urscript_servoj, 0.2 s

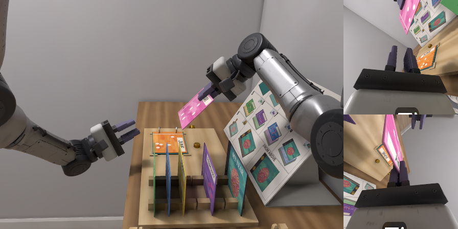R joints -11 -1 -10 119 34 -83 23, 362 -60 216, 26 65 -71, 8 72 69, 2. L joints 9 25 -50 55 -9 76 136, 372 132 120, 31 -88 37, -13 -42 -90, 20. Torso joints 663. Base. Camera -343 84 452, 92 -8 -38, -7 -100 3
servoj([-0.1858, -0.0227, -0.1699, 2.0692, 0.5988, -1.4561, 0.4045]) # right
rq_move(251) # right
servoj([0.1626, 0.4340, -0.8758, 0.9669, -0.1501, 1.3260, 2.3726]) # left
rq_move(202) # left
set_torso([0.663])
set_base([0.000, 0.000, 0.0000])

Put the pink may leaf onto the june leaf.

servoj([-0.1120, -0.0691, -0.1379, 1.8753, 0.7421, -1.3569, 0.3372]) # right
rq_move(255) # right
servoj([0.1635, 0.4343, -0.8761, 0.9663, -0.1505, 1.3262, 2.3730]) # left
